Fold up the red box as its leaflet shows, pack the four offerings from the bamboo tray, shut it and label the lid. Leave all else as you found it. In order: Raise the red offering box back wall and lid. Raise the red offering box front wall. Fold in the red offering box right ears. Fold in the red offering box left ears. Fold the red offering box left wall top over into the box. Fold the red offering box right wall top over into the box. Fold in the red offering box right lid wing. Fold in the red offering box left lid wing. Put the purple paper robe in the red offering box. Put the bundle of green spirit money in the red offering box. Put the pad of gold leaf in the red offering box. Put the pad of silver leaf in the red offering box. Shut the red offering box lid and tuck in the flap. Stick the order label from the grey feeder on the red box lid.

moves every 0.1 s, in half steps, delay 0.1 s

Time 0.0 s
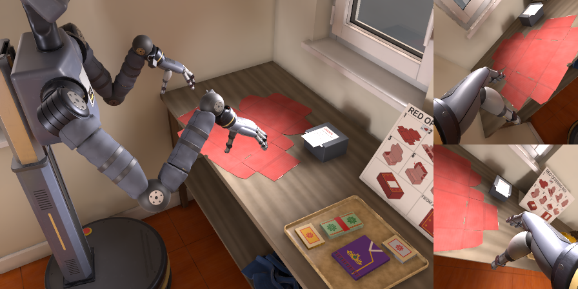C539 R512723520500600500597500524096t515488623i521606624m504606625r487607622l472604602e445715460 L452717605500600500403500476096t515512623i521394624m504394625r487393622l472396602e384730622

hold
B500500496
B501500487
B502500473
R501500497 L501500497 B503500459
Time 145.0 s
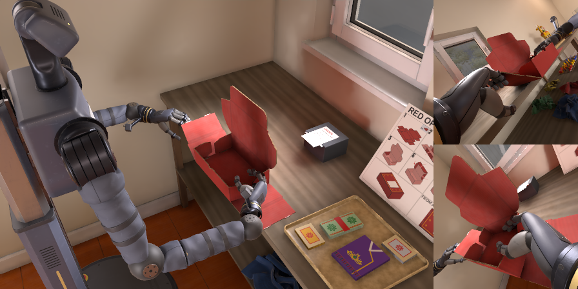C539 R510744506450516585586495551028t520534621i522575625m508579623r490540563l479539557e441735419 L455752580570567474438575523054t515488624i521419625m504419625r488418622l473416609e339727564

R503514503500500500500t496488503i501504500m498500501l501500498
R503514503500500500500t496482505i501509501m498505502r500500497l500500498
R503516503500500500500t496482503i501508500m498506501r500500497l500500498
R503516503502500499500t495484502i500506501m498507501l500500498
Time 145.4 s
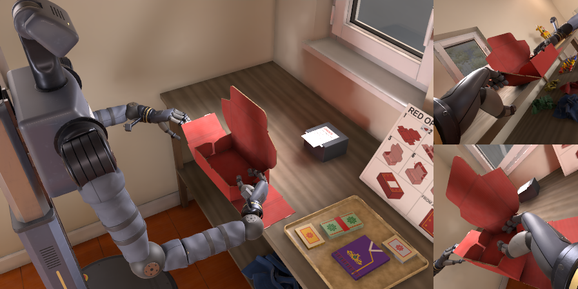C539 R511744506451516586586492551032t520529623i523577625m508575624r490540560l479540554e442735421 L455751580570567474438575523054t515488624i521419625m504419625r488418622l473416609e339727564

R503518503502500499500t494486501i500505500m498507501r500501498l500501498
R501518504502500499500t493488501r499502500l500501500
R501520504501500497500t493489500i500503500m499505501r499501502l500501501
R499524503502500499500r500500503l500500503
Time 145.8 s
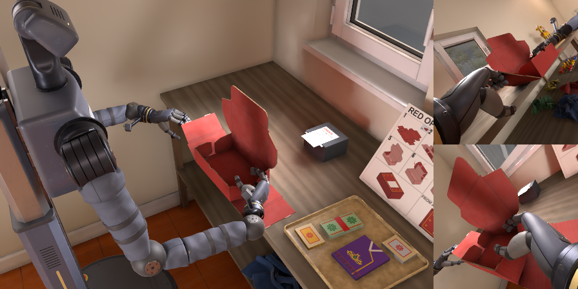C539 R512745507452516586586489550047t523520624i523583625m508580625r490541558l479540553e443735422 L455751580570567474438575523054t515488624i521419625m504419625r488418622l473416609e339727564

R498526501t491491500r500500503
Rm498503500r500500503l501499503
Rt490491500
R496524501i500501500r500499502
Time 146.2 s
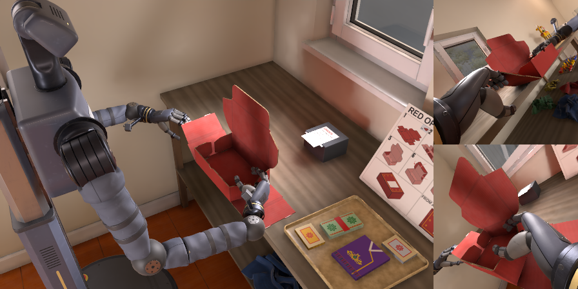C539 R512745507452516586586488550050t526518624i523584625m509582625r490541562l479540556e443735423 L454751580570567474438575523054t515488624i521419625m504419625r488418622l473416609e339727564

Rl500500501
Rm497503500r500500502l500500501 L506498498500502500500
Rt489492500 L512486487500516500500
Rl500500501 L517474478500530500500
L520468475501534502500
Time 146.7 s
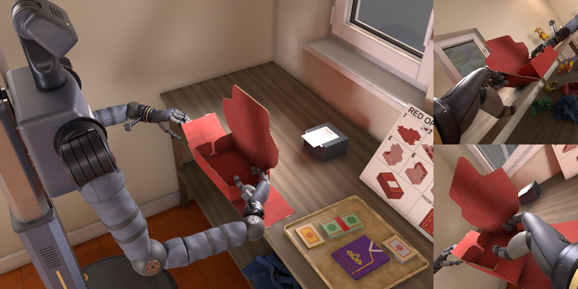C539 R512745507452516586586488550052t526517624i523585625m509583625r490540564l479540558e443735423 L455750578569566471439575526054t515488624i521419625m504419625r488418622l473416609e340727566

L524468475501536502500
L536472477498536501500
L549476483498536501500e578490549
L558476483500536500500
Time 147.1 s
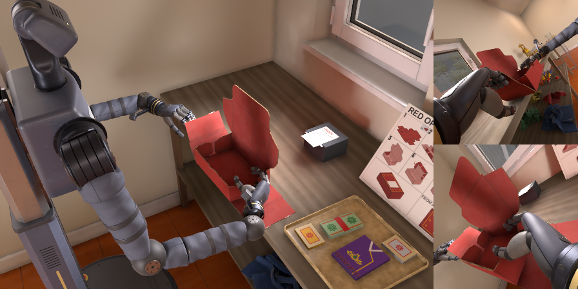C539 R512745507452516586586488550052t526517624i523585625m509583625r490541565l478540558e443735423 L460743572559566454448575541054t515488624i521419625m504419625r488418622l473416609e350725576

L564478483500534500500
L571484478501532502500m499500500
L575490477501528502500
L563496475503520501500
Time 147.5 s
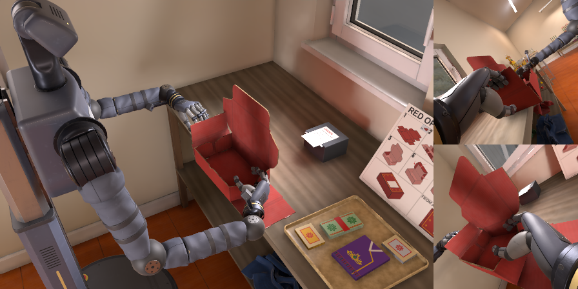C539 R512745507452516586586488550053t526516624i523585625m509583625r490541565l478540558e443735423 L472738567545567440460575553054t515488624i521419625m504419625r488418622l473416609e372723583

L548506474503514501500
L533516474i499498500m501500500
L524526475503502501500
L519534477505500502500
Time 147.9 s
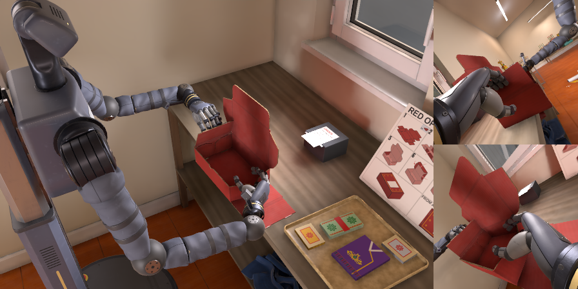C539 R512745507452516586586488550053t526516624i523585625m509583625r490541565l478540558e443735423 L482739562537567436467574558053t515488624i522420625m504419625r488418622l473416609e387721582

L517538483509498505500
L513532484518498512500
L511522489523498514500
L507512495517500510500i501501500m499501501
